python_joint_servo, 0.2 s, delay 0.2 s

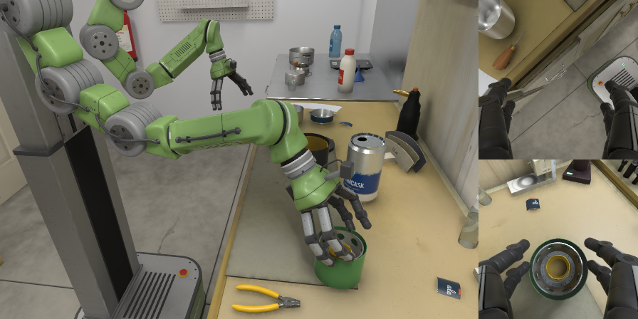R joints 13 14 35 57 148 80 -99, 709 -375 91, 57 -28 -77, -44 -90 0, 76, tips 18 -47 147, 18 45 147, -18 51 147, -18 -51 147. L joints 39 -36 56 102 142 143 139, 369 336 88, 31 -12 -94, -67 -73 -12, 126, tips 18 74 147, 18 -74 147, -18 -74 147, -18 74 147. Torso joints 794. Base. Camera 608 -850 531, -16 85 -50, 99 16 -4
right.servo_j([0.219, 0.248, 0.609, 1.002, 2.582, 1.399, -1.726])
right.gripper.move(0.076)
right.move_thumb(0.018, -0.047, 0.147)
right.move_index(0.018, 0.045, 0.147)
right.move_middle(-0.018, 0.051, 0.147)
right.move_ring(-0.018, -0.051, 0.147)
left.servo_j([0.679, -0.637, 0.970, 1.784, 2.472, 2.497, 2.432])
left.gripper.move(0.126)
left.move_thumb(0.018, 0.074, 0.147)
left.move_index(0.018, -0.074, 0.147)
left.move_middle(-0.018, -0.074, 0.147)
left.move_ring(-0.018, 0.074, 0.147)
torso.move(0.794)
base.move(0.000, 0.000, 0.000)

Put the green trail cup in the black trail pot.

right.servo_j([0.217, 0.244, 0.618, 1.007, 2.576, 1.412, -1.731])
right.gripper.move(0.081)
right.move_thumb(0.018, -0.049, 0.147)
right.move_index(0.018, 0.048, 0.147)
right.move_middle(-0.018, 0.047, 0.147)
right.move_ring(-0.018, -0.046, 0.146)
